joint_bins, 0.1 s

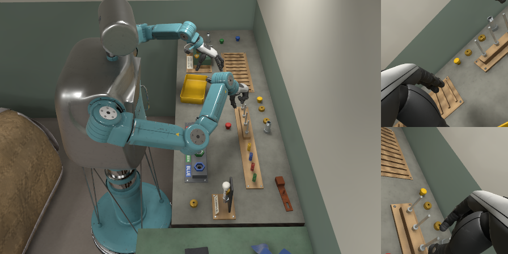R joints 72 -2 -66 78 36 -72 35, 547 122 164, 5 5 -100, 81 58 7, 14, tips 15 26 124, 15 68 125, 6 43 73. L joints 3 67 9 129 54 -76 33, 429 380 167, 0 0 -100, -100 0 0, 96, tips 15 12 123, 21 -106 124, 4 -106 125. Torso joints 304. Base. Camera 338 -998 1139, 0 71 -71, 100 -1 -1

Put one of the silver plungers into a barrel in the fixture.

135 127 117 114 139 143 125 38 128 128 128 128 128 128 128 128 128 128 128 128 128 128 128 128 255 128 128 128 128 128 128 128 128 128 128 128 128 128
